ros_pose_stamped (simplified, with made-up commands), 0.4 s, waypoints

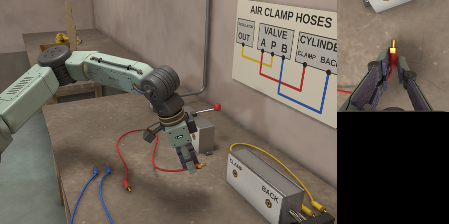R 736 -87 99, 32 -4 -95, -30 -95 -7, 14. Base. Camera 371 -741 579, 38 83 -40, 91 -42 0
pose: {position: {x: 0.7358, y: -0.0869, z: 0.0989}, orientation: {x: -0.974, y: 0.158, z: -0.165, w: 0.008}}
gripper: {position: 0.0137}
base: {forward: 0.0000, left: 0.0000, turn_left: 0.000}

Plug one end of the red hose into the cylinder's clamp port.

pose: {position: {x: 0.7635, y: -0.1166, z: 0.0795}, orientation: {x: -0.995, y: 0.032, z: -0.096, w: -0.006}}
gripper: {position: 0.0002}
